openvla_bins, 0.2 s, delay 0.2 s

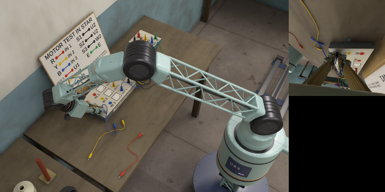R -241 73 1733, 50 17 85, -67 -54 50, 10. Base. Camera 2281, -1 -62 -78

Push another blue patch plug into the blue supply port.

128 128 128 128 128 128 35 128 128 128
